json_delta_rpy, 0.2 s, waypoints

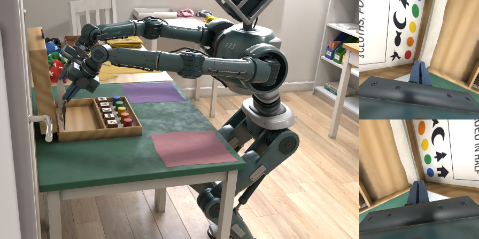R 745 -104 910, 57 17 -80, 81 0 58, 3. L 745 106 910, 57 -18 -80, -82 1 -58, 3. Base. Camera 848 1655 1525, -29 -86 -41, -95 29 6

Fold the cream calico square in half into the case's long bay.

{"right": {"position": {"x": 4.9, "y": -1.0, "z": -11.1}, "rotation": {"roll": 0.0, "pitch": -0.5, "yaw": -0.1}, "grip": 0.01}, "left": {"position": {"x": 4.9, "y": 1.0, "z": -11.1}, "rotation": {"roll": -0.1, "pitch": -0.4, "yaw": 0.1}, "grip": 0.01}}
